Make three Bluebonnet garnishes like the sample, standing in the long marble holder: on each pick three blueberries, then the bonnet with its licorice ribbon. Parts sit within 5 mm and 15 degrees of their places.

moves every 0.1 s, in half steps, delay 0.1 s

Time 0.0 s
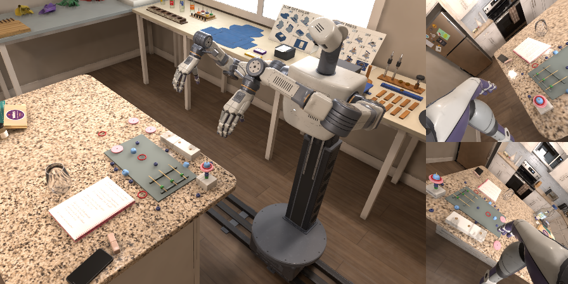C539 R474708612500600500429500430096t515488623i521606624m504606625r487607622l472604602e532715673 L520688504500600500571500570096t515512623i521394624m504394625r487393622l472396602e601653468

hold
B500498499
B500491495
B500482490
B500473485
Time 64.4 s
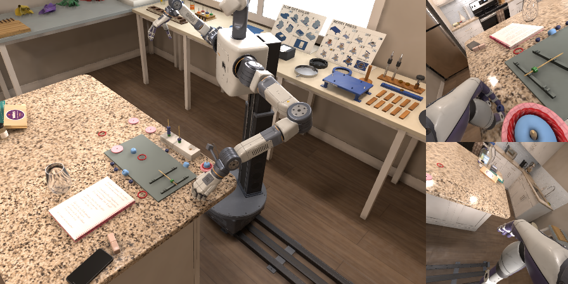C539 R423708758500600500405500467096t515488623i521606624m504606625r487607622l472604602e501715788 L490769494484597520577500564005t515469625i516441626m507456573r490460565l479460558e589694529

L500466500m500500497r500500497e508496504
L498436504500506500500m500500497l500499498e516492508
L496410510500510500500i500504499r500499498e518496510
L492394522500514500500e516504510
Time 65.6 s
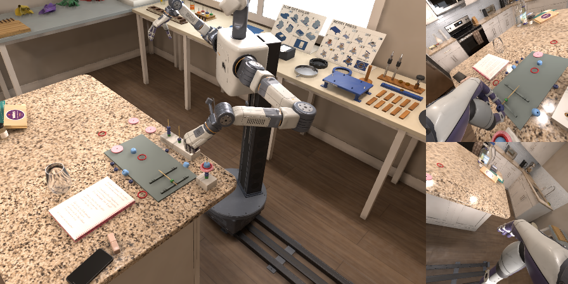C539 R423708758500600500405500467096t515488623i521606624m504606625r487607622l472604602e501715788 L482726520490597524593500536005t515468624i516440626m507456568r490458560l478459555e591693530

L463474614500528500500l501500499e460486480
L463488616502526498500
L461494616502526500500
L463510616502524500500
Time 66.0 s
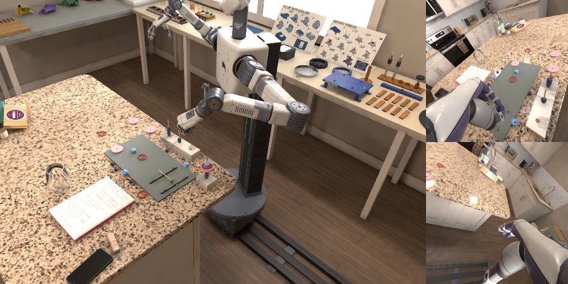C539 R423708758500600500405500467096t515488623i521606624m504606625r487607622l472604602e501714788 L475722542496597525598500518005t515469624i516440625m507456567r490458559l479459554e583691525

L463516616502522500500i500504499
L465526608502520500500t500495499m500500501r500500501
L467534598500516500500l500500501
L476538576500512502500
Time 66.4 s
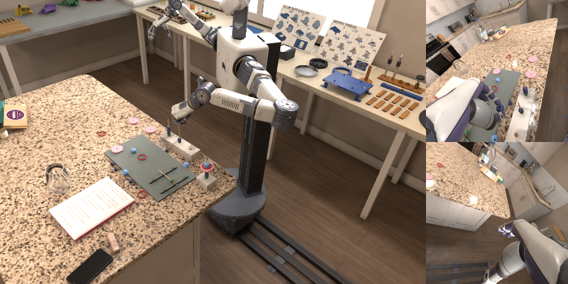C539 R423708758500600500405500467096t515488623i521606624m504606625r487607622l472604602e501714788 L468725564500597526600499504005t515468624i515440625m507456567r490458559l479459554e571685521

L484534554500508502500t501495499
L492522530
L498510512
hold
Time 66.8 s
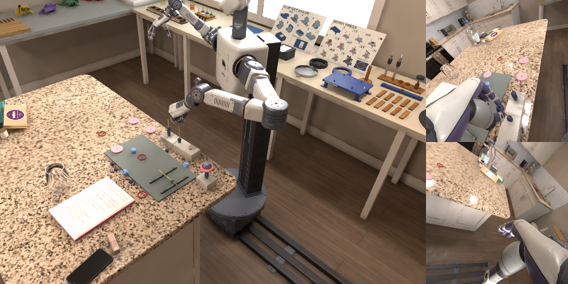C539 R423708758500600500405500467096t515488623i521606624m504606625r487607622l472604602e501714788 L465731573500597526600500499005t515468625i515440626m507456567r490458560l479459555e561684518

hold
hold
L498512498
L498524496
L498532496
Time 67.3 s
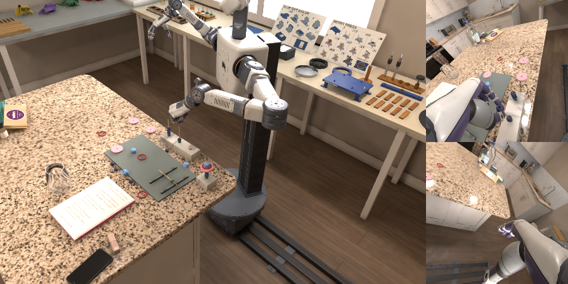C539 R423708758500600500405500467096t515488623i521606624m504606625r487607622l472604602e501715788 L465732573500597526600500499005t515468625i515440626m507456567r490458560l479459555e561684518

L498532498
L500542500
L500552500
L500562500
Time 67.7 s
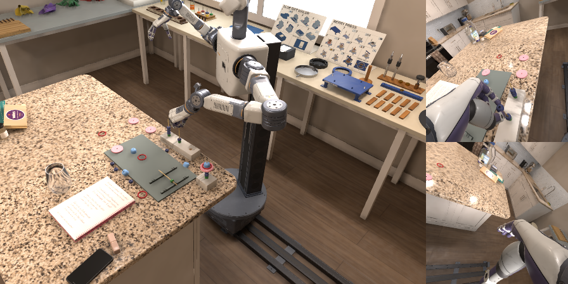C539 R423708758500600500405500467096t515488623i521606624m504606625r487607622l472604602e501715788 L464738573500597526600500499005t515468625i515440626m507456567r490458560l479459555e561685518

L500564500
L500556500
L500542500t501496499i501503499
L500522500t500499500i500501500
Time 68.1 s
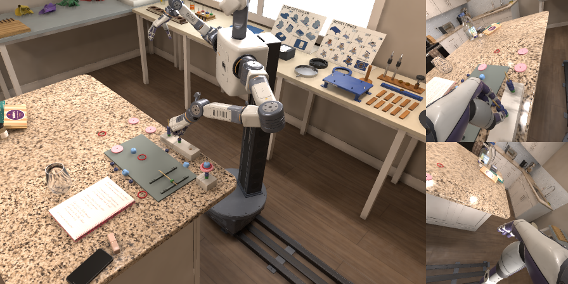C539 R423708758500600500405500467096t515488623i521606624m504606625r487607622l472604602e501715788 L465750573500597526600500499005t515468625i515440626m507456567r490458560l479459555e559687518

L500510500t500501500i500499500
Lt500503500i499497500
Lt500505500i499495500
Lt500505500i499494500m500500502r500500502l500500502
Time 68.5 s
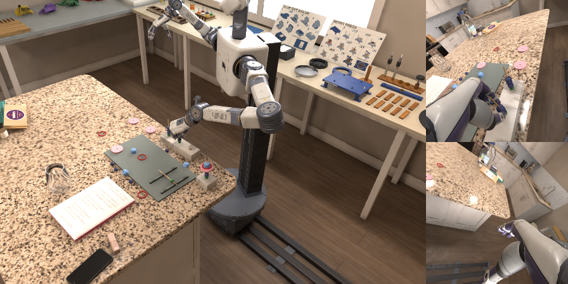C539 R423708758500600500405500467096t515488623i521606624m504606625r487607622l472604602e501715788 L464753573500597526600500499008t515470625i515438626m507456568r490458560l479459555e558687518

Lt500503500i500496500m500501504l500502503
hold
Lm499501503r500500502l501501503
Lm499500502
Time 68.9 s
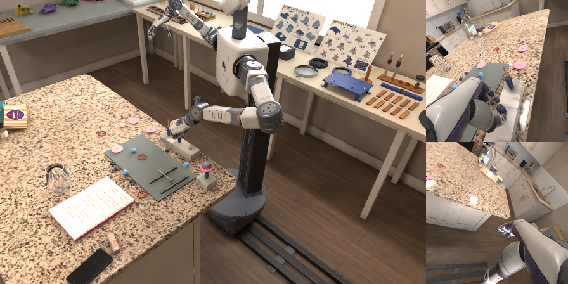C539 R423708758500600500405500467096t515488623i521606624m504606625r487607622l472604602e501715788 L464753573500597526600500499014t515474625i515432626m507457572r490458562l479461558e558687518

L500486500t500499500m500500502r499500502
L500464500l500500501
L500436500m500500501r500501501
L502418500r500501501
L496420496500498500500t500502500i500499500
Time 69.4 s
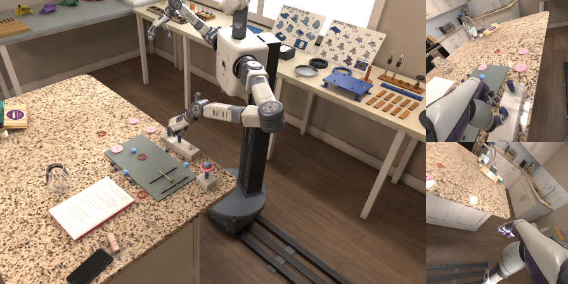C539 R423708758500600500405500467096t515488623i521606624m504606625r487607622l472604602e501715788 L464747573500597526600500499014t515473625i515432626m507457573r490458564l479461560e559686518

Re498500500 L486440492502494500500r500501501e496482500
L470468482502486498500
L452490470500476498500
L440506460500466500500
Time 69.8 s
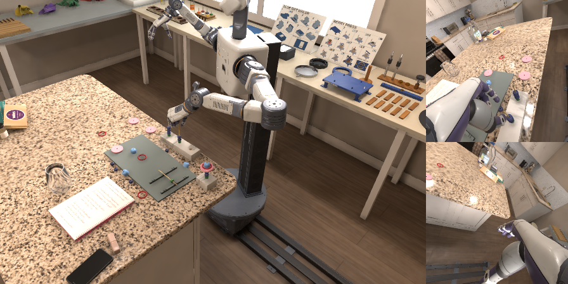C539 R423708758500600500405500467096t515488623i521606624m504606625r487607622l472604602e501715788 L462735571499596526600500503016t515475625i515431626m506457574r490460566l479461560e559683518

L440512460500460500500
L444514464500458500500
L448514468500460500500
L452516468498460502500
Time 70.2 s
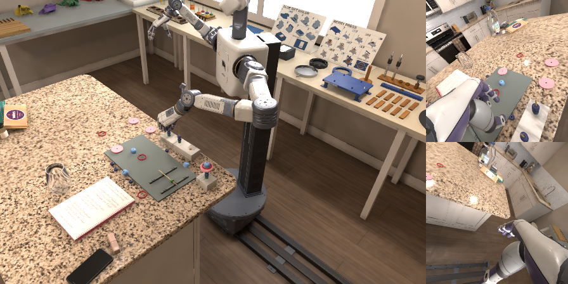C539 R423708758500600500405500467096t515488623i521606624m504606625r487607622l472604602e501715788 L451736563493596526596499528016t515475625i515431626m506457574r490460566l479461560e551682517

L454516470498458502500
L456516472500458500500
L456514472500458500500
L456516474500460500500
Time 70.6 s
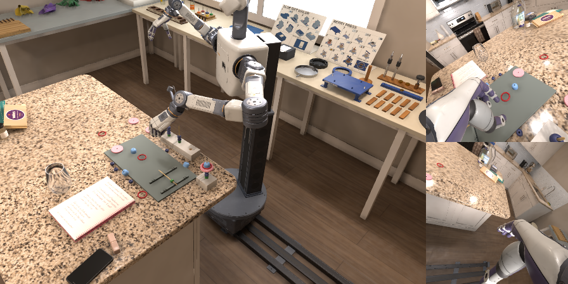C539 R423708758500600500405500467096t515488623i521606624m504606625r487607622l472604602e501715788 L441740557486596523585500553016t515475625i515431626m506457574r490460566l479461560e541682518

L458516474498460500500e442496510
L458516476498460500500e440496512
L460516476498458500500e440498514
L460518476500458500500e440504516
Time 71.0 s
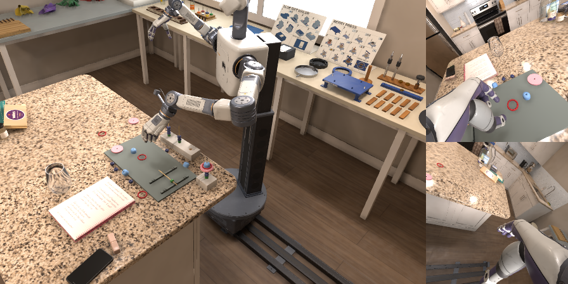C539 R423708758500600500405500467096t515488623i521606624m504606625r487607622l472604602e501715788 L433743552481597518568500574016t515475625i515431626m506457574r490460566l479461560e530681519

L460520476500458500500e438504520
L458518476500460500500
L458520476500460500500
L456518476500460500500
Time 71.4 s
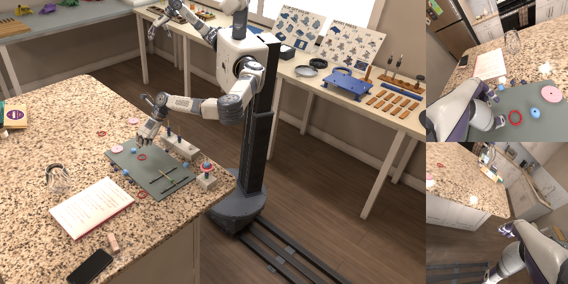C539 R423708758500600500405500467096t515488623i521606624m504606625r487607622l472604602e501715788 L425746547477596512545500589016t515475625i515431626m506457574r490460566l479461560e518682523

L456522476498458500500
L454524474498458500500
L454526474500460500500
L452528472500460500500
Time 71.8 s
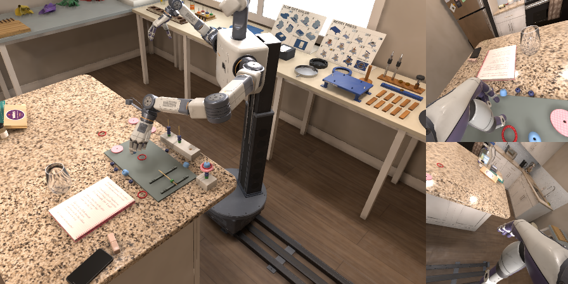C539 R423708758500600500405500467096t515488623i521606624m504606625r487607622l472604602e501715789 L416750541474596505518500598016t515475625i515431626m506457574r490460566l479461560e506685528

L450530472500460500500
L448536474500460500500
L450540474500464500500
L456538478498470500500
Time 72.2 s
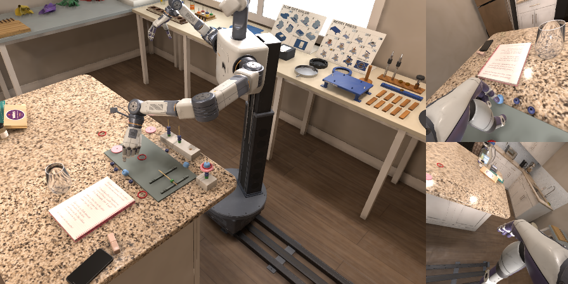C539 R423708758500600500405500467096t515488623i521606624m504606625r487607622l472604602e501715789 L407756536474597499492499600016t515475625i515431626m506457574r490460566l479461560e494689536

L468534484498478500500
L480524492498488500500
hold
hold
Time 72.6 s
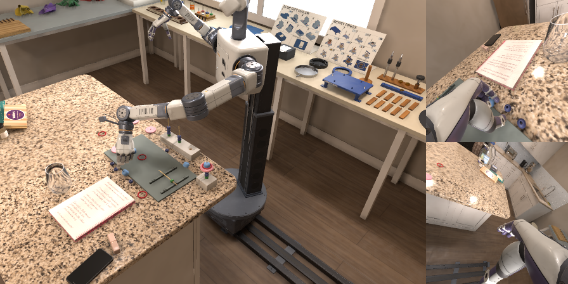C539 R423708758500600500405500467096t515488623i521606624m504606625r487607622l472604602e501715789 L400763532475597494476500597016t515475625i515431626m506457574r490460566l479461560e485694545

hold
hold
L492512496
L484524494
